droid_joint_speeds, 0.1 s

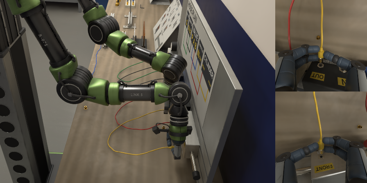R joints 6 15 82 -27 -91 -102, 566 -295 78, 0 21 -98, -8 97 21, 8, tips 0 -14 128, 12 11 130, -12 12 130. L joints -34 34 54 -25 -101 -61, 566 -82 78, 0 -21 -98, 6 98 -20, 8, tips 0 13 128, 12 -12 130, -12 -12 130. Torso joints 733. Base. Camera 403 -996 826, 3 81 -58, 100 0 5

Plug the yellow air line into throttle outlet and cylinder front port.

[-0.01, 0.06, -0.09, 0.00, 0.02, 0.02, 1.00, 0.000, 0.000, 0.000, 0.000, 0.000, 0.000, 0.000, 0.000, 0.000, 0.02, 0.09, -0.15, 0.00, 0.07, 0.01, 1.00, 0.000, 0.000, 0.000, 0.000, 0.000, 0.000, 0.000, 0.000, 0.000, 0.000, 0.000, 0.000, 0.00]
